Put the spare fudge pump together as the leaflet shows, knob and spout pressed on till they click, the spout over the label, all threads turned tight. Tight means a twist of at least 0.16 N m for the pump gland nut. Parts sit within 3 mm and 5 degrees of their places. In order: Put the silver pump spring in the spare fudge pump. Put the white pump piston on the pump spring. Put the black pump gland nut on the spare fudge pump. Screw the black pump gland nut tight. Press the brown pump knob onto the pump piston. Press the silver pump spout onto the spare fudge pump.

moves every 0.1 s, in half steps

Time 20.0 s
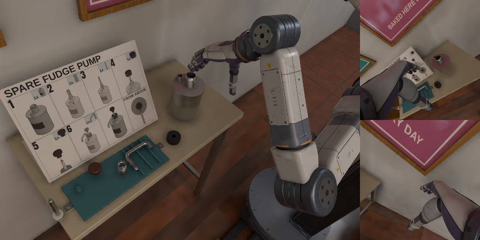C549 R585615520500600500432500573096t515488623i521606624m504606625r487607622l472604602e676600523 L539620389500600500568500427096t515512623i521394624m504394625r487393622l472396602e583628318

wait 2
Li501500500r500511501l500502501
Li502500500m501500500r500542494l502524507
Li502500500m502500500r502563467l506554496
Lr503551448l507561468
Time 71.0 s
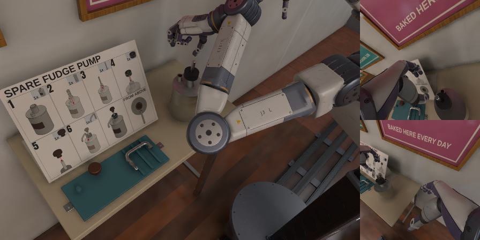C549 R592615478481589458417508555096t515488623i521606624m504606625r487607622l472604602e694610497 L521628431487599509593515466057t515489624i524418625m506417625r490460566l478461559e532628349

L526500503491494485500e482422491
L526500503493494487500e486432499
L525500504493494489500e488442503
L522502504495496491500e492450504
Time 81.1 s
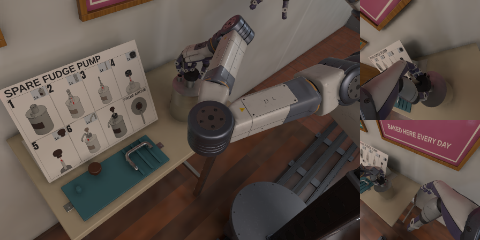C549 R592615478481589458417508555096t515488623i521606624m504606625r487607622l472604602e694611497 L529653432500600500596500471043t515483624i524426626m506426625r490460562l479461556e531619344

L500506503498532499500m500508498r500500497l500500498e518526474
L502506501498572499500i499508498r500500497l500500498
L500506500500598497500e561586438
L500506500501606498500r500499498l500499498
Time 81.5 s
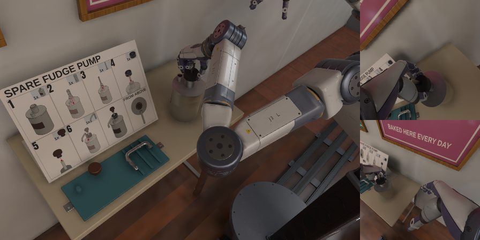C549 R592615478481589458417508555096t515488623i521606624m504606625r487607622l472604602e694611497 L529654432501600499569499428043t515483624i523426625m506426625r490460559l479460554e538629337

L502506501500608500500
L502506501500610500500
L500506500501610498500r500499499l500499499
L500506500502610497500
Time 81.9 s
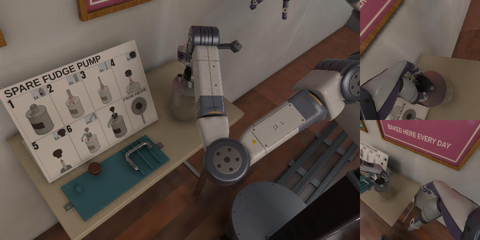C549 R592615478481589458417508555096t515488623i521606624m504606625r487607622l472604602e694611497 L530654432500600498510498400043t515483624i523426625m506426625r490459558l478459552e542633333

L502506501502610497500
L502506501501608498500r499499499l500499499
L501506498501608498500
L501506498501610498500e447404555
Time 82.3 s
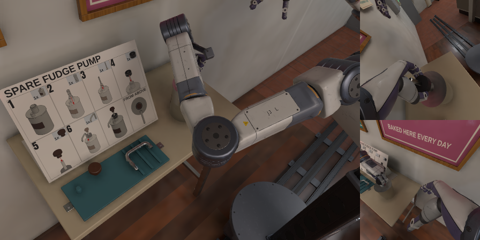C549 R592615478481589458417508555096t515488623i521606624m504606625r487607622l472604602e694610497 L530654432500600500430500428043t515483624i523426625m506426625r490458556l478458551e535625340

L500506500500610497500
L500506500498608499500
L500504497500608500500
L500504497500610500500e482370608
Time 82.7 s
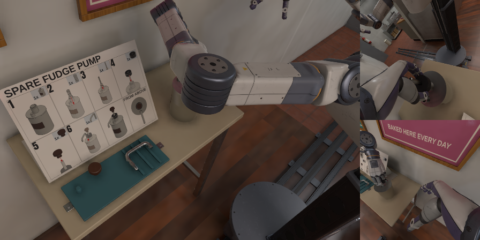C549 R592615478481589458417508555096t515488623i521606624m504606625r487607622l472604602e694611497 L530654432499600500400499497043t516483624i523425625m506426625r490458556l478458551e526596356

L500506500500610497500
L500506500500608497500
L498506499498608499500
L498506499498608499500t500483497i499508499m500507498r500499499
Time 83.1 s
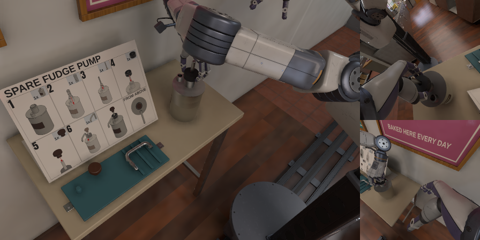C549 R592615478481589458417508555096t515488623i521606624m504606625r487607622l472604602e694610497 L530654431500600500426500567043t516483624i524425625m506426625r490458556l478458551e526581375

L500504500498580499500t500493499i500504499m500503499
L500504500498538499500t500501500i500499500m500499500r500501500
L498504499t500503500i500498500m500498500r500501501
L498504499t499504500i500496500m500496500
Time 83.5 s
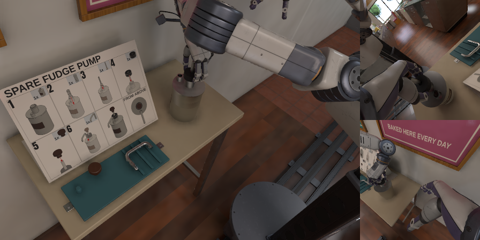C549 R592615478481589458417508555096t515488623i521606624m504606625r487607622l472604602e694611497 L530654431501600499446501584047t516486624i524423625m506424625r490458556l478458551e527578381

Li500497500
Lm500497500l500500501
Lt499500500i500499500r500502503l500501501
Lr500501506l500502503
L500500500502470501500m500499500r500501505l501502506
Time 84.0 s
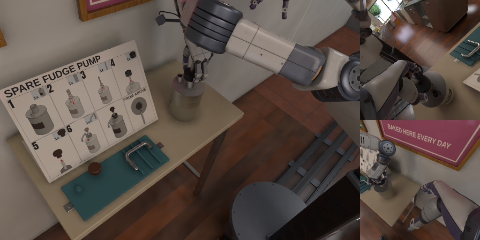C549 R592615478481589458417508555096t515488623i521606624m504606625r487607622l472604602e694610497 L530655431500600499446501584052t515487624i524421625m506421625r490460559l478459552e527578381

L500500500502428501500l501501503
L500500500500400500500r500500502
L500500500500392500500r500500502l500500502
L500500500500392500500i500499500r500500502l500500502
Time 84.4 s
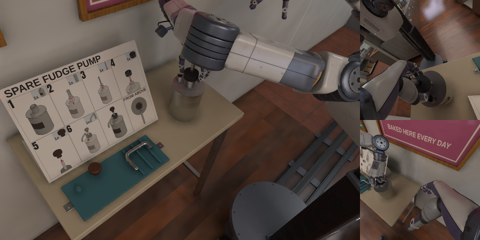C549 R592615478481589458417508555096t515488623i521606624m504606625r487607622l472604602e694611497 L530654432500600499411500546052t515487624i524420625m506420625r490460563l478460556e526584370

L500500500500394500500r500500502
L500500500500394500500r500500502l500500501
L502500501500392500500e529662401
L502500501500392500500l501500501
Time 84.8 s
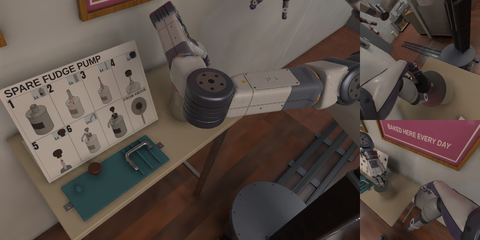C549 R592615478481588458417508555096t515488623i521606624m504606625r487607622l472604602e694611497 L530654432500600499404500472053t515487624i524420625m506420625r490460565l478460558e528607349

L499500502500392500500e552634434
L499498502500392500500l501501501
L500498500499392502500
L500498500499392502500
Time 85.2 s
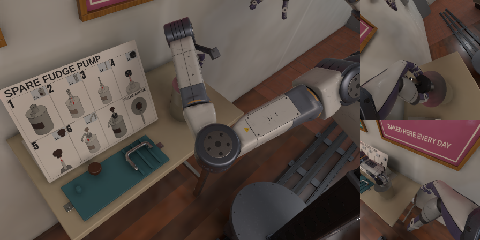C549 R592615478481589458417508555096t515488623i521606624m504606625r487607622l472604602e694611497 L530654432500600499459499409053t515487624i524420625m506420625r490460566l479461559e538630337

L500500500500392500500
L500500500500394500500
L500500500499392502500
L500500500499392502500
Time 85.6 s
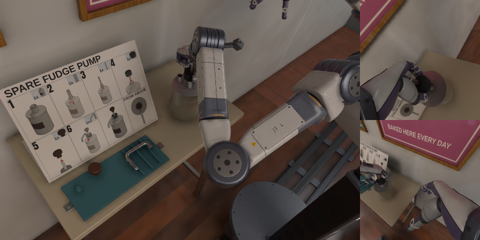C549 R592615478481589458417508555096t515488623i521606624m504606625r487607622l472604602e694611497 L530654432501600499534499406053t515487624i524420625m506420625r490460566l479461559e543635333

L499500502499392502500e466460524
L499500502499392502500
L499500502499394502500
L498500499499422502500
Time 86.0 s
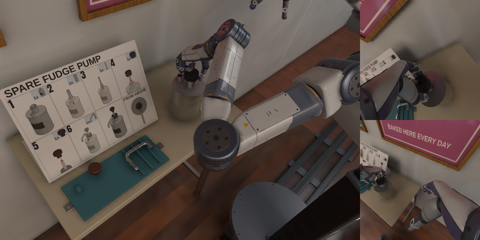C549 R592615478481589458417508555096t515488623i521606624m504606625r487607622l472604602e694610497 L530654432501600500589499455053t515487624i524420625m506420625r490460566l479461559e534624341

L497498498499462502500
hold
hold
L498502499
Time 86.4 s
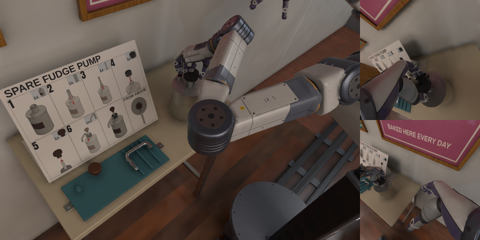C549 R592615478481589458417508555096t515488623i521606624m504606625r487607622l472604602e694610497 L529654432500600500596500470053t515487624i524420625m506420625r490460566l479461559e531618345

Lt500495500i500505500m500504500
hold
Lt500499500m500504500
Lt500501500i500504500m500504500
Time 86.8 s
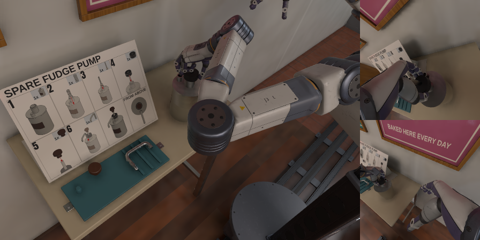C549 R592615478481589458417508555096t515488623i521606624m504606625r487607622l472604602e694610497 L529654432500600499595500470047t515485624i524424625m506424625r490460566l479461559e531618345

Lt500501500i500504500m500504500
Li500501500m500504500
Lt500495500m500501500
Lt501488499i499503500m500503499r500499498l500500498
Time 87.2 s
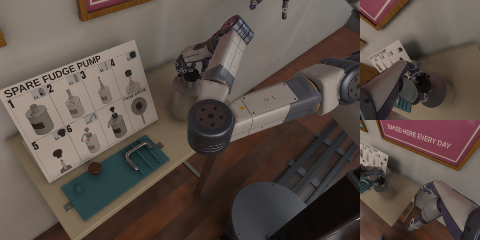C549 R592615478481589458417508555096t515488623i521606624m504606625r487607622l472604602e694610497 L529654432500600499595500470045t515486625i524425625m506426625r490460566l479461559e531618345

Lt501481497i499507499m500506498r500500497
Li499508499m500507498l501500497
Lt501482497i499510498m500509498r500500497
L498502499500498500500r500500497l501499497
L498506499500508500500m500509498r500500497e506506492
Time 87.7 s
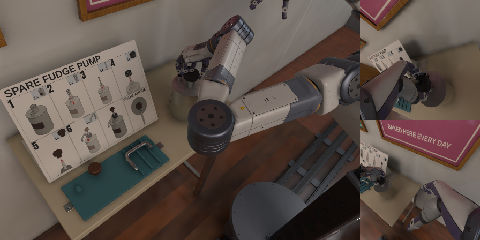C549 R592615478481589458417508555096t515488623i521606624m504606625r487607622l472604602e694610497 L529654432500600500596500471042t515484624i524426625m506427625r490460562l479461556e531618344

L500506500500544500500r500500497l500500498e530544462
L500506500498582499500r500499497l500500498
L501506498501602498500
L500506500501608498500e551556454
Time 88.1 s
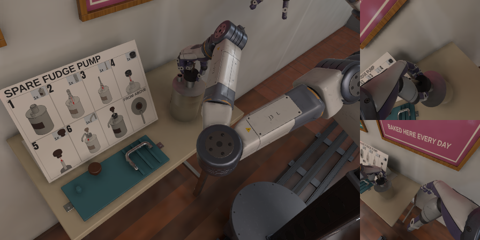C549 R592615478481589458417508555096t515488623i521606624m504606625r487607622l472604602e694610497 L529654432501600499571499430042t515484624i524426625m506427625r490459558l479460553e539630335

L500506500500608500500r500499498l500499499
L501506498500608500500
L501506498501608498500
L501506498501610498500r499499499l500499499
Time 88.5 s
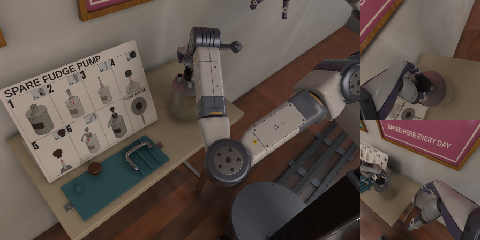C549 R592615478481589458417508555096t515488623i521606624m504606625r487607622l472604602e694611497 L530654432500600499504499400042t515484624i524426625m506427625r490458557l478459552e542632332

L501506498501610498500
L501506498501610498500
L501506498500610497500
L501506498498608499500e447400558
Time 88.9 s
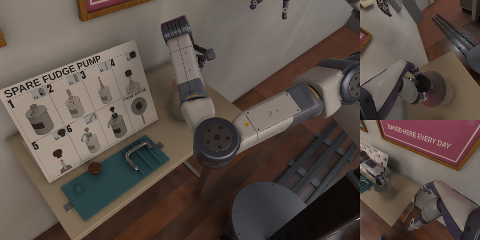C549 R592615478481589458417508555096t515488623i521606624m504606625r487607622l472604602e694611497 L530654432500600500433499426042t515484624i524427625m506427625r490458556l478458551e534623341

L500506497498610499500
L500504497498608499500
L498504496500608497500e472358597
L498504499501608498500
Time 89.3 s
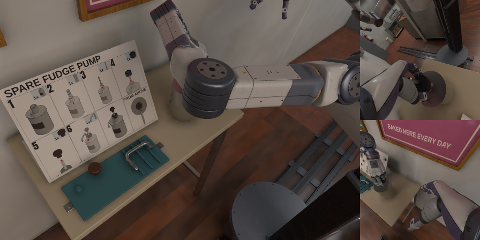C549 R592615478481589458417508555096t515488623i521606624m504606625r487607622l472604602e694611497 L530654431500600500400500493042t515484624i524426625m506427625r490458556l478458551e526595357

L498506499500610500500
L498506499498610499500
L498504499498610499500
L498504499498602499500t500486498i500507499m500506498
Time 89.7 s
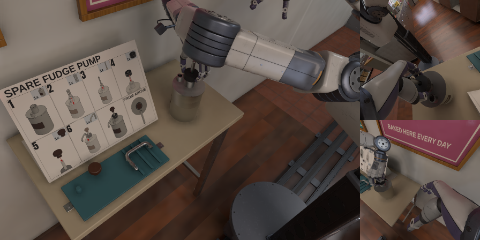C549 R592615478481589458417508555096t515488623i521606624m504606625r487607622l472604602e694611497 L530655431500600500423500564042t515484624i524426625m506427625r490458556l478458551e526581376

L498504499498568499500t500495500i500502500m500502500
Lt500501500i500499500m500499500
Lt500503500i499497500m500497500
L498504499500502500500t500504500i500496500m500496500
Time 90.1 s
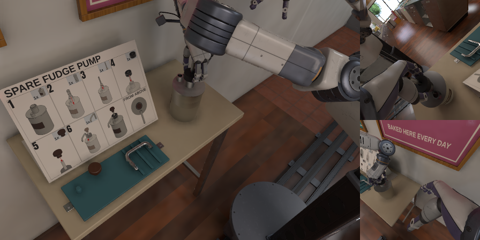C549 R592615478481589458417508555096t515488623i521606624m504606625r487607622l472604602e694611497 L530655431500600500445501583046t515486624i524425625m506425625r490458556l478458551e527579380

Lt500503500
Lt500501500i500497500m500496500r500501502l500501501
Lt500499500i500498500r500500504l501502503
L500500500500492500500r500501503l501502506
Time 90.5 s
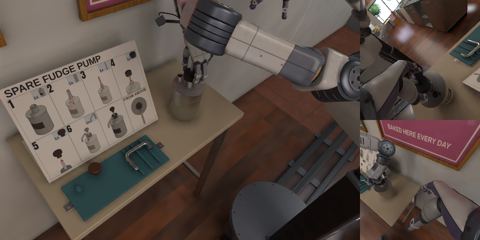C549 R592615478481589458417508555096t515488623i521606624m504606625r487607622l472604602e694611497 L530655431500600500446500584053t515488624i524421625m506420625r490459558l478459552e527579380

L500500500500458500500i500499500r500501506l500500504
L500500500500418500500t500499500l500500502
L499500502500396500500r500501505l500500502
L500500500500394500500r500500502
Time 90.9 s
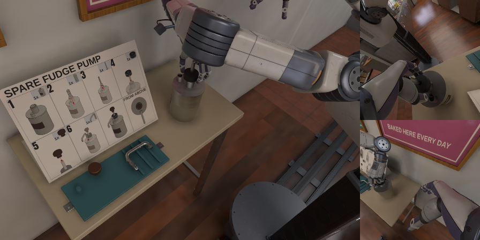C549 R592615478481589458417508555096t515488623i521606624m504606625r487607622l472604602e694611497 L530655431500600499413500549052t515487624i524420625m506420625r490460564l478460557e526583373

L500500500500392500500r500500502
L502498501500392500500l501500501
L502500501500394500500l501500501
L502500501500394500500e534656407
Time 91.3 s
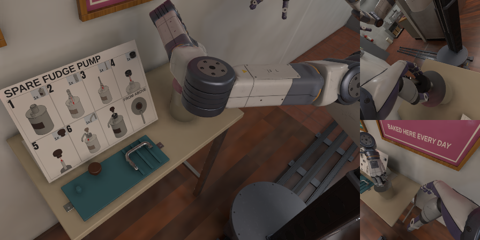C549 R592615478481588458417508555096t515488623i521606624m504606625r487607622l472604602e694611497 L530655431500600499403500475052t515487624i524420625m506420625r490460566l479461559e527602352

L502500501500394500500l500500501
L497500500499392502500
L499500502499392502500
L500498500500392500500e549562450
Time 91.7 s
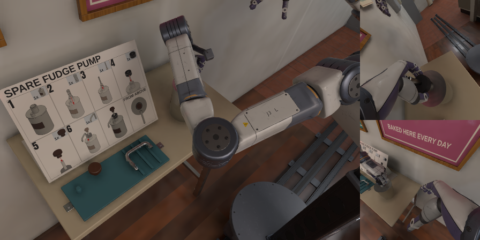C549 R592615478481589458417508555096t515488623i521606624m504606625r487607622l472604602e694611497 L530655432500600499447499415052t515487624i524420625m506420625r490460566l478461559e537627339

L500498500500392500500
L498500499500392500500
L500500500499392502500
L500500500499394502500
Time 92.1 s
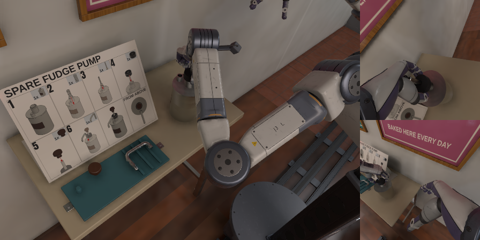C549 R592615478481589458417508555096t515488623i521606624m504606625r487607622l472604602e694611497 L529655432500600499522499402052t515487624i524420625m506420625r490460566l478461559e543634332

L499500502499392502500
L499500502500392500500
L499500502499394502500
L500500500499402502500e435402563
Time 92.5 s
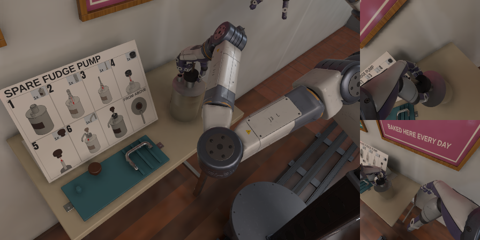C549 R592615478481589458417508555096t515488623i521606624m504606625r487607622l472604602e694611497 L530655432501600500583499444052t515487624i524420625m506420625r490460566l478461559e537627338

L498498499499434502500
L497500498499470502500
hold
hold
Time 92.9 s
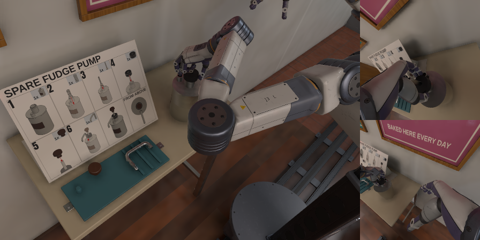C549 R592615478481589458417508555096t515488623i521606624m504606625r487607622l472604602e694611497 L529654432500600500596500471052t515487624i524420625m506420625r490460566l478461559e531617344

L500500500
hold
hold
Lt500495500i500505500m500505500
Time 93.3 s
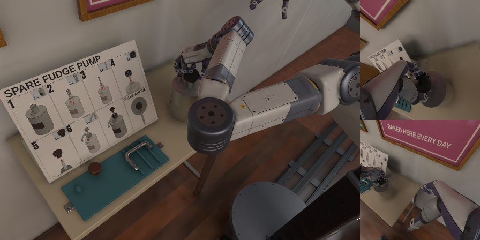C549 R592615478481589458417508555096t515488623i521606624m504606625r487607622l472604602e694611497 L529654432500600500596500471052t515487624i524420625m506420625r490460566l478461559e531616344

hold
Lt499500500i500505500m500505500
Lt500501500i500505500m500505500
Li500501500m500505500
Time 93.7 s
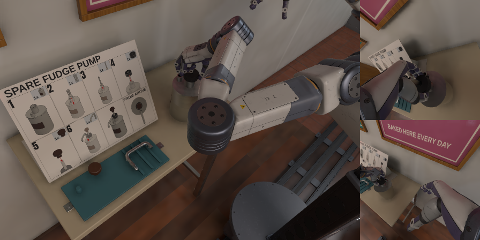C549 R592615478481589458417508555096t515488623i521606624m504606625r487607622l472604602e694611497 L529654432500600500596500471046t515486625i524425625m506425625r490460566l478461559e531616344

Lt500496500m501500500
Lt500488499i500503500m500502499r500500498l501500499
Lt501482497i499507499m500505498r500500497l501500497
Lt501482497i499508499m500507498
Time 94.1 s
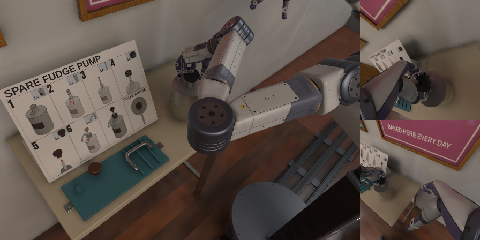C549 R592615478481589458417508555096t515488623i521606624m504606625r487607622l472604602e694611497 L529654432500600500596500471043t516484624i524426626m506426625r490460564l479460557e531616344

L500504500t501481497i499510498m500510498r500500497l501500497
L500504500500518500500r500500497e512520484
L502504501500556497500l500500498
L502504501500590497500r500500497l500500498e558584436
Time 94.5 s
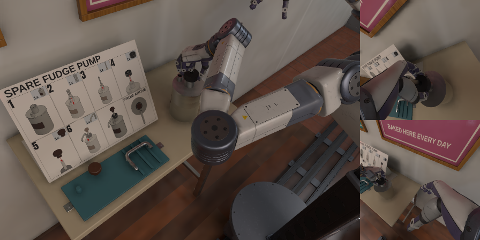C549 R592615478481589458417508555096t515488623i521606624m504606625r487607622l472604602e694611497 L529655432501600499586499448042t515484624i524427625m506426625r490460561l479460555e534621341

L500504500501606498500
L501504498502608501500r500499497l500499498
L503504500502610501500
L502504501501608498500
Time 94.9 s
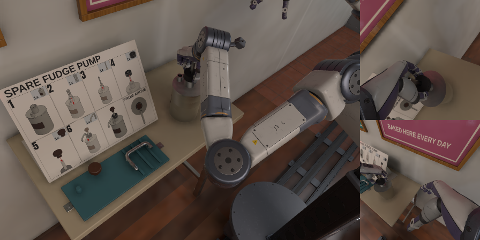C549 R592615478481589458417508555096t515488623i521606624m504606625r487607622l472604602e694611497 L530655432499600499527499404042t515484625i524427625m506426625r490459558l478459553e543632332

L500504500501610498500r500499498l500499498
L501504498501610498500
L503504500501610498500
L503504500500610497500r499498499e451438546
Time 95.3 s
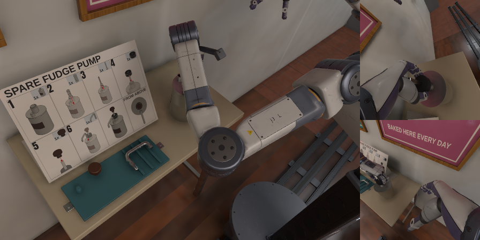C549 R592615478481589458417508555096t515488623i521606624m504606625r487607622l472604602e694611497 L530655432499600499461499408042t515484625i524427625m506426625r490459556l478459551e538628336

L501504498500610497500
L501504498501608498500
L501504498500608500500
L500504497500610500500e460354590
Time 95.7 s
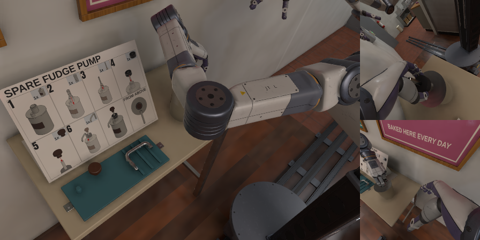C549 R592615478481589458417508555096t515488623i521606624m504606625r487607622l472604602e694611497 L530655432499600500404499471042t515484625i524427625m506427625r489457556l478458551e528609349

L500504497498610499500
L500504500498608499500
L498504499498608499500
L498504499498608499500
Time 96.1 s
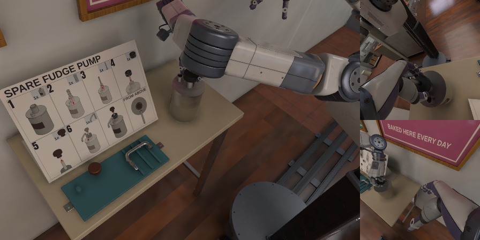C549 R592615478481589458417508555096t515488623i521606624m504606625r487607622l472604602e694610497 L530655431500600500411500545042t516484625i524427625m506427625r489457556l478458551e525585369

L498504499498608499500
L498504499498594499500t500488498i499505499m500505498
L500504500500554500500t500498500i500501500m500501500
L500502500500520500500t500502500i500498500m500498500
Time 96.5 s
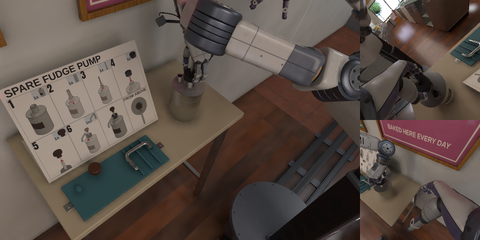C549 R592615478481589458417508555096t515488623i521606624m504606625r487607622l472604602e694610497 L530655431500600500445500583044t516485625i524426625m506426625r489457556l478458551e527579380

Lt499504500i500497500m500496500
Lt499504500i500495500m500495500
L500502500
Lt499500500i500497500m500497500r500501502l500501501
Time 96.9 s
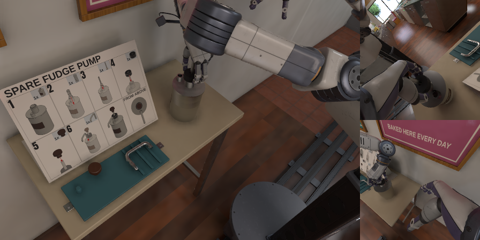C549 R592615478481589458417508555096t515488623i521606624m504606625r487607622l472604602e694610497 L530655431500600500446500584053t516489625i524421625m506421625r489457556l478458551e527579380

Lr500502506l501502506
L500500500500484500500t500498500r500501504l500501504
L500500500500444500500r501503504l500501503
L500500500500408500500r501502504l500500502
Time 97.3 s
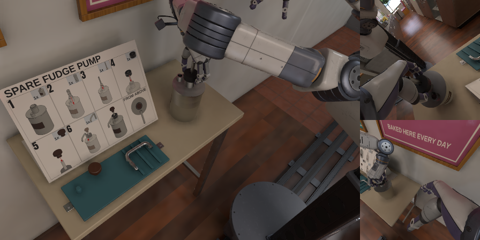C549 R592615479481588458417508555096t515488623i521606624m504606625r487607622l472604602e694610497 L530655431500600499426500567052t515487625i524420625m506420625r490460561l478460555e526580378

L500500500500394500500
L500500500500392500500r500500502
L500498500500390500500r499499502l501501503
L500498500502392501500
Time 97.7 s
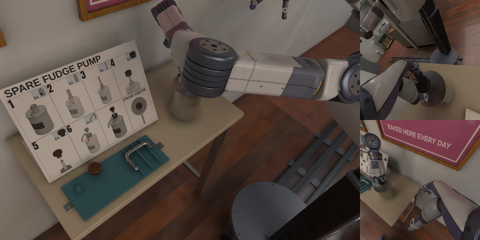C549 R592615478481589458417508555096t515488623i521606624m504606625r487607622l472604602e694611497 L530655431500600499400500496052t515487625i524420625m506420625r490460565l479461558e525591361

L502500501500392500500l500500502e525644397
L500500503500392500500l500500501
L499500502500392500500
L499498502500392500500e554604438
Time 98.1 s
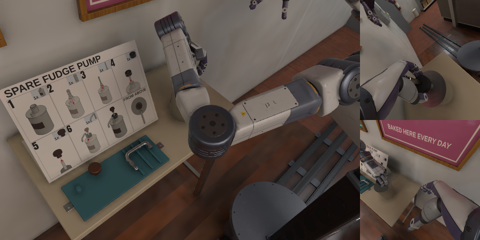C549 R592615478481589458417508555096t515488623i521606624m504606625r487607622l472604602e694611497 L530655432500600500431500428052t515487625i524420625m506420625r490460566l478461560e532620343

L500500500500390500500
L500500500500392500500
L500498500500390500500
L500498500499390502500
